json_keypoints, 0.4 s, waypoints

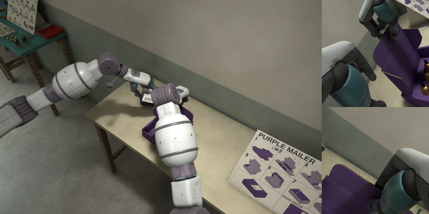R 828 19 1023, 15 -1 -99, 99 5 15, 0, tips 21 40 152, 26 63 152, 8 59 81. L 792 194 1018, 22 -13 -97, -62 74 -25, 31, tips 21 -23 153, 22 -93 155, 8 -55 93. Base. Camera 224 -346 1809, 52 41 -75, 64 -76 3
{"right": {"points": [810.1, 21.1, 1141.8, 818.0, 18.9, 1021.7, 838.0, 19.9, 1024.7], "thumb": [21.5, 40.2, 152.3], "index": [25.7, 62.9, 151.8], "middle": [8.3, 58.7, 81.2]}, "left": {"points": [765.3, 210.0, 1134.2, 776.5, 213.2, 1012.1, 808.1, 175.7, 1024.5], "thumb": [21.2, -23.0, 153.1], "index": [22.1, -93.1, 154.8], "middle": [8.2, -54.8, 92.6]}, "base": [0.0, 0.0, 0.000]}

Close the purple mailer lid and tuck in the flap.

{"right": {"points": [808.2, 10.1, 1152.0, 814.1, -19.6, 1035.3, 837.0, -19.7, 1038.8], "thumb": [21.5, 39.3, 152.9], "index": [24.9, 68.0, 152.6], "middle": [8.3, 58.2, 82.7]}, "left": {"points": [768.7, 202.5, 1162.3, 773.5, 213.2, 1040.2, 809.3, 178.0, 1049.1], "thumb": [21.3, -22.5, 153.1], "index": [22.0, -92.4, 154.8], "middle": [8.2, -54.8, 92.7]}, "base": [-0.1, -0.1, 0.000]}
